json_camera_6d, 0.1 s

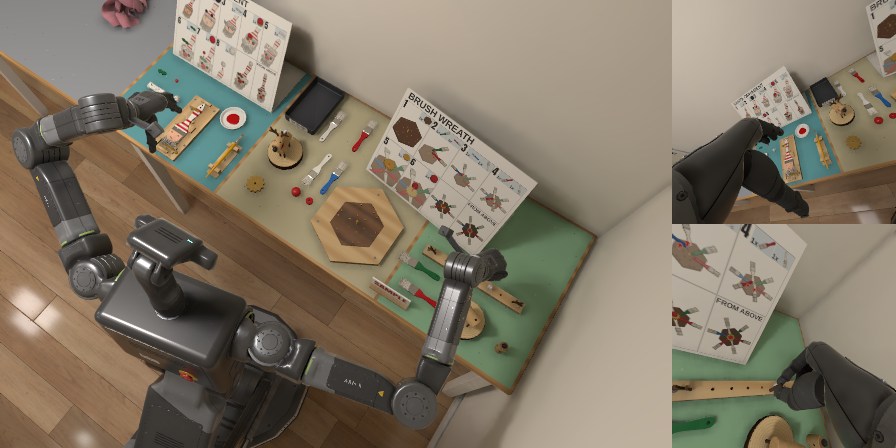R 369 117 1336, 1 37 93, 90 -41 15, 0, tips 15 39 125, 16 55 126, 6 44 68, -10 42 60, -21 40 55. L -404 -226 1224, 0 37 93, -37 86 -35, 96, tips 15 12 123, 21 -106 124, 4 -106 125, -13 -107 122, -28 -104 102. Base. Camera 1419, 0 -38 -93
{"right": {"position": [0.369, 0.117, 1.336], "rotation": [-0.436, -0.833, 0.339, 0.900, -0.408, 0.154], "gripper": 0.000, "thumb": [0.015, 0.039, 0.125], "index": [0.016, 0.055, 0.126], "middle": [0.006, 0.044, 0.068], "ring": [-0.010, 0.042, 0.060], "little": [-0.021, 0.040, 0.055]}, "left": {"position": [-0.404, -0.226, 1.224], "rotation": [0.930, 0.341, -0.140, -0.368, 0.863, -0.347], "gripper": 0.096, "thumb": [0.015, 0.012, 0.123], "index": [0.021, -0.106, 0.124], "middle": [0.004, -0.106, 0.125], "ring": [-0.013, -0.107, 0.122], "little": [-0.028, -0.104, 0.102]}, "base": [0.000, 0.000, 0.000]}

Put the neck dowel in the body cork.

{"right": {"position": [0.365, 0.159, 1.307], "rotation": [-0.429, -0.839, 0.337, 0.903, -0.405, 0.142], "gripper": 0.000, "thumb": [0.015, 0.046, 0.123], "index": [0.017, 0.048, 0.124], "middle": [0.006, 0.044, 0.069], "ring": [-0.010, 0.042, 0.060], "little": [-0.021, 0.040, 0.055]}, "left": {"position": [-0.404, -0.225, 1.223], "rotation": [0.930, 0.341, -0.140, -0.368, 0.863, -0.345], "gripper": 0.096, "thumb": [0.015, 0.012, 0.123], "index": [0.021, -0.106, 0.124], "middle": [0.004, -0.106, 0.125], "ring": [-0.013, -0.107, 0.122], "little": [-0.028, -0.104, 0.102]}, "base": [0.000, 0.000, 0.000]}
